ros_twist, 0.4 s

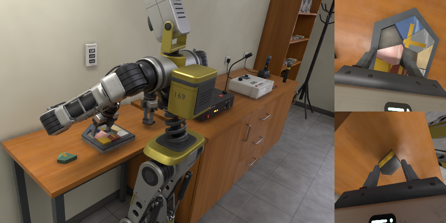R 280 -192 857, 0 0 -100, -91 42 0, 57. L 343 87 861, 37 -2 -93, -7 -100 -1, 76. Base. Camera -509 835 1502, 50 -76 -41, -80 -58 11

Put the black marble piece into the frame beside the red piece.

right_twist: {linear: {x: 0.001, y: 0.000, z: 0.011}, angular: {x: 0.00, y: 0.00, z: 0.02}}
right_gripper: {position: 0.047}
left_twist: {linear: {x: 0.000, y: 0.002, z: 0.006}, angular: {x: 0.00, y: 0.00, z: -0.02}}
left_gripper: {position: 0.076}
cmd_vel: {linear: {x: 0.000, y: 0.000}, angular: {z: 0.000}}
